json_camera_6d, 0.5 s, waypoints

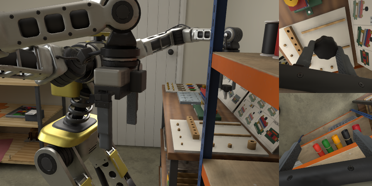R -36 68 462, -2 97 24, 33 -22 92, 110. L 368 -30 1026, -2 97 24, 82 15 -55, 44. Base. Camera 399, 2 -97 -24
{"right": {"position": [-0.036, 0.068, 0.462], "rotation": [-0.944, -0.099, 0.315, 0.330, -0.224, 0.917], "gripper": 0.110}, "left": {"position": [0.368, -0.030, 1.026], "rotation": [0.566, -0.187, 0.803, 0.824, 0.149, -0.546], "gripper": 0.044}, "base": [0.000, 0.000, 0.000]}

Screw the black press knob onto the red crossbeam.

{"right": {"position": [-0.036, 0.068, 0.462], "rotation": [-0.944, -0.098, 0.315, 0.330, -0.223, 0.917], "gripper": 0.110}, "left": {"position": [0.354, -0.089, 1.130], "rotation": [-0.126, -0.239, 0.963, 0.992, -0.010, 0.127], "gripper": 0.034}, "base": [0.000, 0.000, 0.000]}
